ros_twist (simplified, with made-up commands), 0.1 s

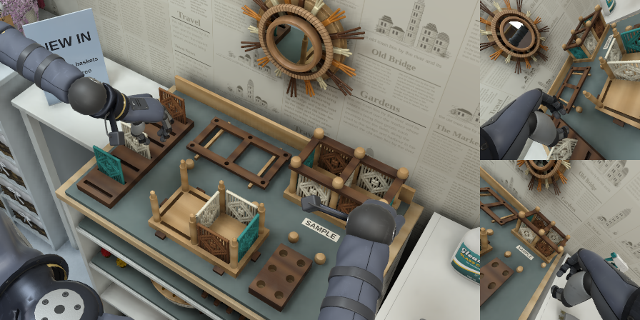R 567 -397 1017, 1 0 -100, 96 26 1, 9, tips 15 30 124, 15 64 125, 6 44 74, -10 40 66, -21 39 59. L 508 117 963, 13 9 -99, -93 37 -9, 20, tips 14 -29 124, 24 -64 126, 6 -65 125, -10 -40 66, -22 -39 60. Base. Camera -23 -618 1931, 48 43 -76, 68 -74 1

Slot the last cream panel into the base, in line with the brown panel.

right_twist: {linear: {x: 0.000, y: 0.000, z: 0.000}, angular: {x: 0.00, y: 0.00, z: 0.00}}
right_gripper: {position: 0.009}
right_thumb: {thumb_x: 0.000, thumb_y: 0.000, thumb_z: 0.000}
right_index: {index_x: 0.000, index_y: 0.000, index_z: 0.000}
right_middle: {middle_x: 0.000, middle_y: 0.000, middle_z: 0.000}
right_ring: {ring_x: 0.000, ring_y: 0.000, ring_z: 0.000}
right_little: {little_x: 0.000, little_y: 0.000, little_z: 0.000}
left_twist: {linear: {x: 0.018, y: 0.120, z: -0.008}, angular: {x: -0.16, y: 0.13, z: 0.67}}
left_gripper: {position: 0.021}
left_thumb: {thumb_x: 0.000, thumb_y: 0.000, thumb_z: 0.000}
left_index: {index_x: 0.000, index_y: 0.000, index_z: 0.000}
left_middle: {middle_x: 0.000, middle_y: 0.000, middle_z: 0.000}
left_ring: {ring_x: 0.000, ring_y: 0.000, ring_z: 0.000}
left_little: {little_x: 0.000, little_y: 0.000, little_z: 0.000}
cmd_vel: {linear: {x: 0.000, y: 0.000}, angular: {z: 0.00}}
